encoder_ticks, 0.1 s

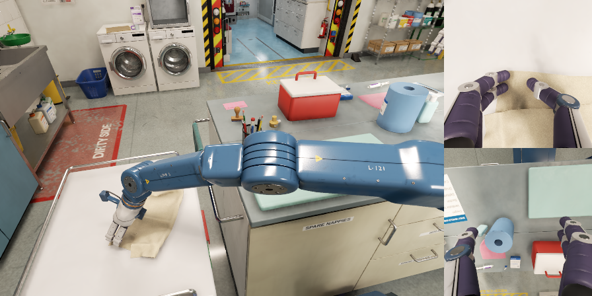R joints 162 0 76 0 -85 -90, 546 -227 422, 0 0 -100, 0 100 0, 126, tips 0 -75 146, 12 74 147, -12 74 147. L joints 122 74 41 -49 -38 109, 368 887 55, 11 45 -89, 90 -42 -10, 28, tips 0 23 145, 12 -21 146, -12 -23 146. Torso joints 783. Camera -136 678 676, 79 -15 -59, -21 -98 -3
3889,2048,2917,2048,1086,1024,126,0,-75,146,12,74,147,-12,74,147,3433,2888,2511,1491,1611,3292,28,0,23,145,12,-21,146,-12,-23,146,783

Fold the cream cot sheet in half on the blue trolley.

3886,2045,2912,2050,1084,1025,126,0,-75,146,12,74,147,-12,74,147,3401,2879,2498,1534,1613,3274,19,0,18,145,12,-17,146,-12,-19,147,782
